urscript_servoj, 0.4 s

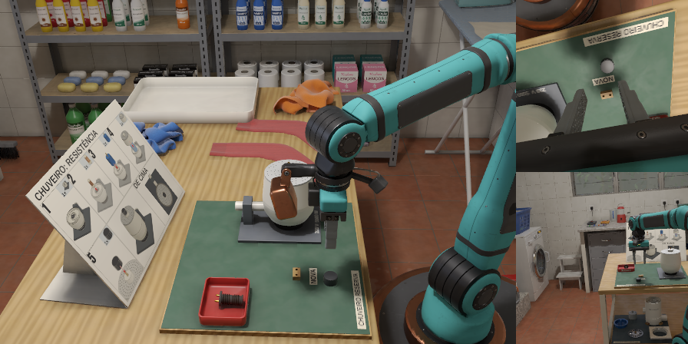R joints -27 -17 117 0 80 31, 437 187 129, 0 -1 -100, 7 100 -1, 44. Camera 564 1036 805, 1 -85 -53, -100 1 -3
servoj([-0.4648, -0.2933, 2.0358, -0.0065, 1.4002, 0.5352])
rq_move(152)

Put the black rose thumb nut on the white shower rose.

servoj([-0.4906, -0.2749, 2.1403, 0.0003, 1.2748, 0.5611])
